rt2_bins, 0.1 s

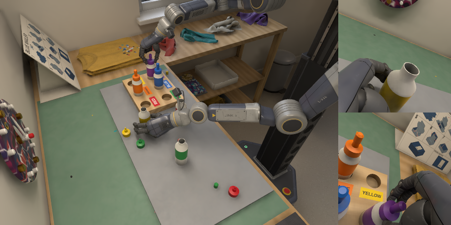R 473 -458 134, 3 0 -100, 94 -34 3, 23, tips 15 23 124, 24 64 125, 6 59 123, -10 43 56, -22 42 51. L 628 -181 54, 30 -81 -50, -94 -35 0, 56, tips 15 -11 124, 23 -82 126, 6 -82 126, -10 -40 66, -22 -39 59. Base. Camera 805 423 731, -31 -63 -71, -89 45 -1

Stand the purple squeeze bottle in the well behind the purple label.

0 128 128 128 128 128 128 198 128 123 129 128 131 129 127 131 129 128 128 128 128 128 128 128 128 128 128 128 128 130 128 127 127 128 128 128 127 129 128 128 128 128 128 128 128 128 128 128
